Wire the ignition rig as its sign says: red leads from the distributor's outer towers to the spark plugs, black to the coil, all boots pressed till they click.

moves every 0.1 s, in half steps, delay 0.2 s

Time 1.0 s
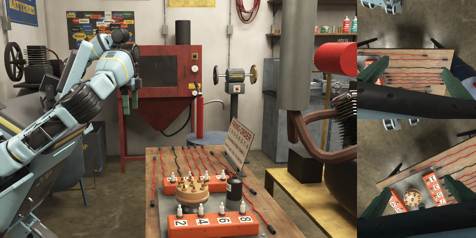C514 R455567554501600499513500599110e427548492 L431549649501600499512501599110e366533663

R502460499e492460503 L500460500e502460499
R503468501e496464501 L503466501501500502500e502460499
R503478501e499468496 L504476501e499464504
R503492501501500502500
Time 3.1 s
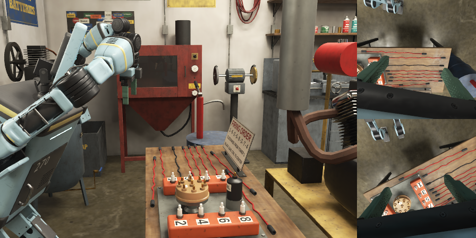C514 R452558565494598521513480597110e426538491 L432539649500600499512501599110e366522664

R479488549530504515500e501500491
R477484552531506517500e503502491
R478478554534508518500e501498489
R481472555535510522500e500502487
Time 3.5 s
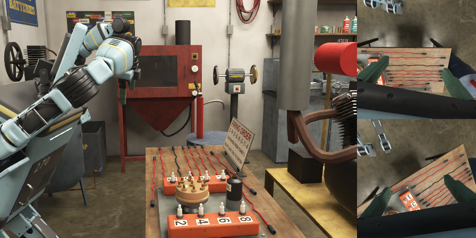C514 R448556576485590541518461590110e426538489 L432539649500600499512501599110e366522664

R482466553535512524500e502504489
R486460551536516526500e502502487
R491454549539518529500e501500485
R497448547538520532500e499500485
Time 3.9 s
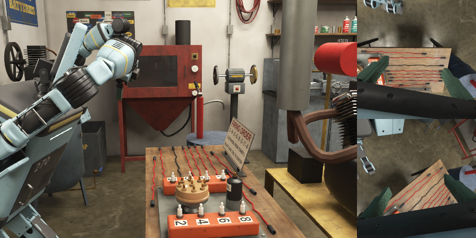C514 R444550588476573565533443576110e426538487 L432539649500600499512501599110e366522664

R506446542539522533500e502500487
R515444537537526536500e501502485
R527440531536530538500e501502485
R538440525537532540500e501502485
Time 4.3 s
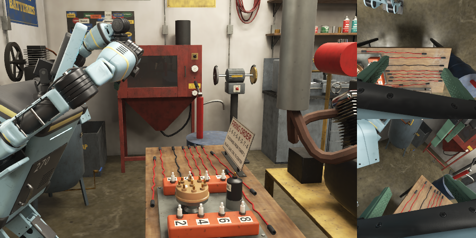C514 R444538598474544586558436550110e426538484 L432539649500600499512501599110e366522664

R548446518536534543500e501502485
R564454508532538546500e501502485
R576458500530542547500e501502483
R585468490529544547500e501502483
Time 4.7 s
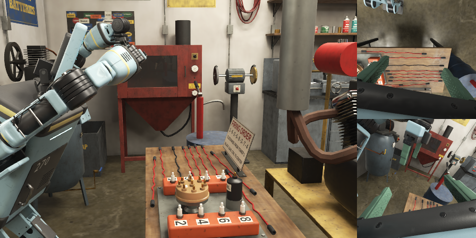C514 R453526602489513599585450516110e426538481 L432539649500600499512501599110e366522664

R594482479527546550500e501502483
R601498468526548552500e501502483
R600508460526548559500
R595518455527546569500
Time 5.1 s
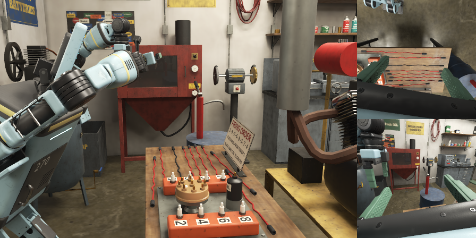C514 R472520599521493597596485478110e426539477 L432539649500600499512501599110e366522664

R580522454534544583500e499502492
R558524459545538597500e503506495
R535524471550530599500e503504501
R515520482552524597500e501502504
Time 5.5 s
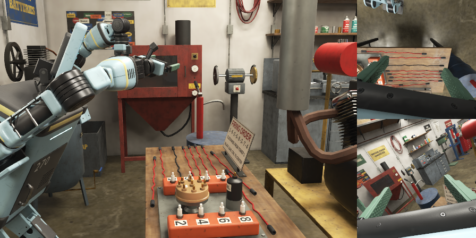C514 R491524589557493582575546452110e426539476 L432539649500600499512501599110e366522664

R499522492551520590500e500500506
R492524494550520587500e500500506
R487530492546522588500e502502506
R494544481543528589500e503504503
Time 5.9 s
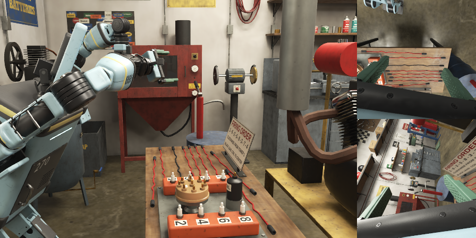C514 R494529586570508571515596474110e427540477 L432539649500600499512501599110e366522664

R513562456533538586500e502502499
R545582420513548571500e504508492
R580596374487552551500
R601606331463552534500
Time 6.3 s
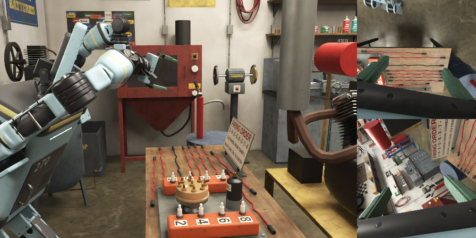C514 R495540579572535559451587508110e427541476 L432539649500600499512501599110e366522664

R603604299447548524500
R587598283440542522500
R567592273439538525500e505516471
R540580280443534530500e502512474
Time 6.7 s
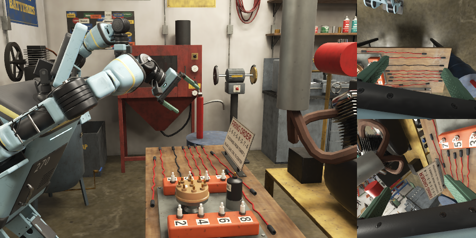C514 R515563540575565516434574508110e429546470 L432539649500600499512501599110e366522664

R515568288446532533500
R496558305451528537500
R481548319458526537500
R470538337464524537500e499512479
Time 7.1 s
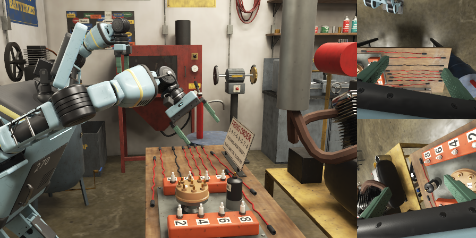C514 R521580493555578470418557499110e430550464 L432539649500600499512501599110e366522664

R462530355468522538500
R457520371474520536500
R454516389477518533500
R455510405482516529500
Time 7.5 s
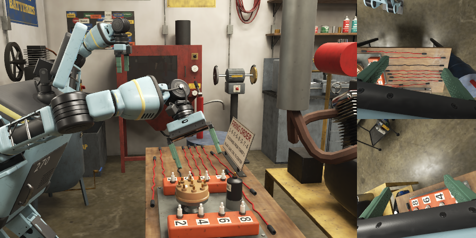C514 R513588459524579443405531504110e430553459 L432539649500600499512501599110e366522664

R457508424486514528500e499506492
R462504437489514525500
R469502451492512520500
R474502460494508515500
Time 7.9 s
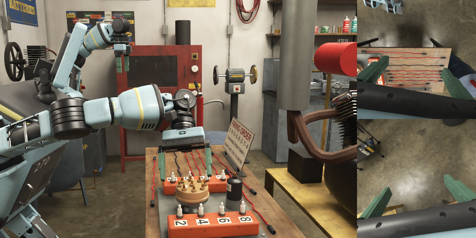C514 R503591440499574433401511513110e430555456 L432539649500600499512501599110e367522664

R479502469495506510500
R485500482496504508500
R494500494
hold
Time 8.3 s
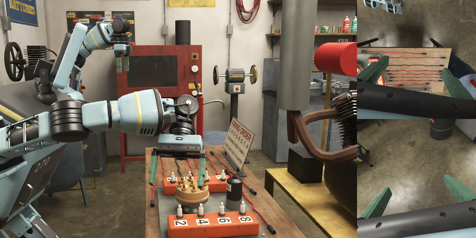C514 R498591432488571431402502519110e429556454 L432539649500600499512501599110e366522664

hold
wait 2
L501500502
L499498504501500497500
L496498508500502494500
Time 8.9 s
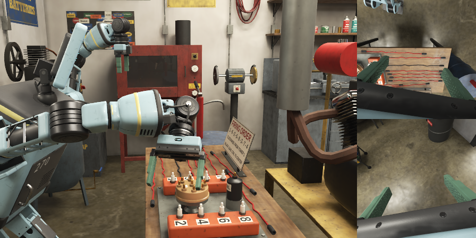C514 R497591431487571430402500519110e430556454 L432539649500600499512501599110e367522664

L495496510499502492500
L494496515501502489500
L494496519502502487500e486520522
L492494520501502485500e485526524
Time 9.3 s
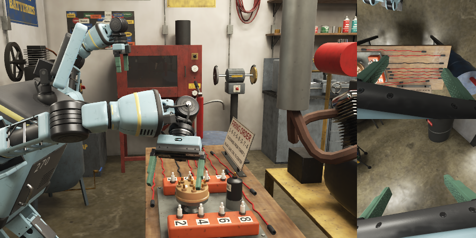C514 R497591432487571430402500519110e430556454 L431538651506600500513500599110e364524666

R500500500 L491494524501502483500e483528525
L492492526502502480500e481532525
L492492528501502478500e482536527
L494494532501504477500e483542531
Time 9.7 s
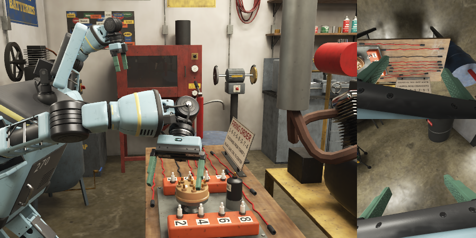C514 R497591432487571430402500519110e429556454 L429537656519598500514497599110e360531671

L495496535500504475500e486548534
L499498540500504475500e491554535
L505506545498504475500e498560537
L512516549494504477500
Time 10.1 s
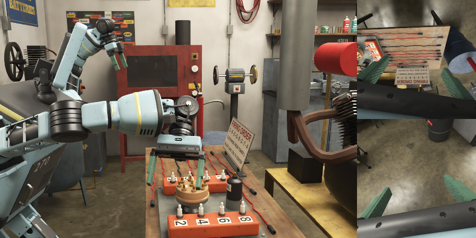C514 R497591431487571431402500519110e429556454 L429536663535594499516495599110e358538677

L524528551490506482500
L538544550487510487500
L551562546485512494500
L565578535484514503500e555572526
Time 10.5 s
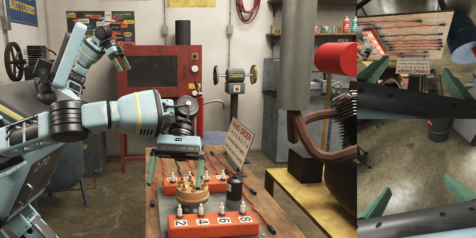C514 R497591431487571431402500519110e429556454 L434542675550586490521499598110e362557687

L575590523484518508500
L581596509485522511500
L586600492487524513500e580556507
L590602474490528514500
